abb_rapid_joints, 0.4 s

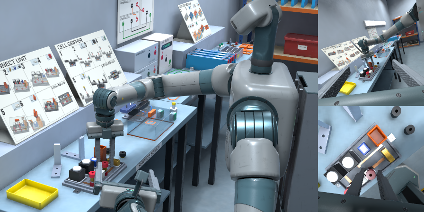R joints 68 34 -74 108 -107 99 135, 566 -146 58, 0 0 -100, -90 -43 0, 37. L joints -7 39 32 129 -55 77 -56, 397 272 273, 26 -96 -7, -95 -25 -18, 128. Torso joints 743. Base. Camera 174 1310 868, 13 -93 -36, -99 -15 4
T_ROB_R: MoveAbsJ [67.9,33.6,-73.8,107.8,-106.8,98.7,134.9], vmax, fine, tool0;
T_ROB_R: g_MoveTo 37.1;
T_ROB_L: MoveAbsJ [-6.6,38.8,31.7,129.0,-55.2,77.2,-56.0], vmax, fine, tool0;
T_ROB_L: g_MoveTo 128.0;
Set_torso [743.5];
Set_base [0.0,0.0,0.0];

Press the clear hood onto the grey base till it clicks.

T_ROB_R: MoveAbsJ [71.3,34.3,-73.2,109.1,-103.1,101.0,136.9], vmax, fine, tool0;
T_ROB_L: MoveAbsJ [-6.7,38.8,31.7,129.1,-55.2,77.2,-56.0], vmax, fine, tool0;
